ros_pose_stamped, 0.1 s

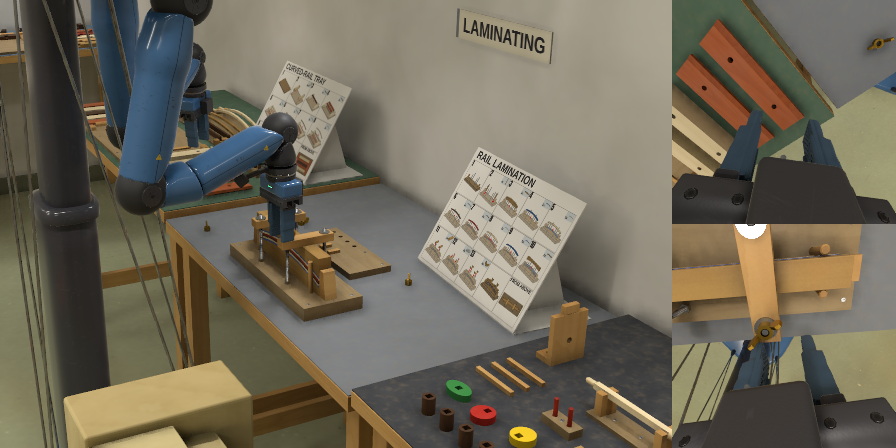R 287 -187 159, 0 0 -100, 11 -99 0, 35. L 336 431 198, 8 6 -99, -78 -62 -10, 44. Base. Camera -538 -1961 935, 44 82 -36, 88 -47 1
right_pose: {position: {x: 0.2868, y: -0.1866, z: 0.1589}, orientation: {x: 0.999, y: 0.054, z: 0.002, w: 0.002}}
right_gripper: {position: 0.0354}
left_pose: {position: {x: 0.3359, y: 0.4307, z: 0.1977}, orientation: {x: -0.899, y: 0.436, z: -0.023, w: 0.045}}
left_gripper: {position: 0.0441}
base: {forward: 0.0000, left: 0.0000, turn_left: 0.000}

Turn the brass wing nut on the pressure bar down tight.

right_pose: {position: {x: 0.3071, y: -0.1753, z: 0.1587}, orientation: {x: 0.998, y: 0.063, z: 0.000, w: 0.000}}
right_gripper: {position: 0.0358}
left_pose: {position: {x: 0.3367, y: 0.4315, z: 0.1970}, orientation: {x: -0.899, y: 0.436, z: -0.022, w: 0.045}}
base: {forward: 0.0000, left: 0.0002, turn_left: 0.000}
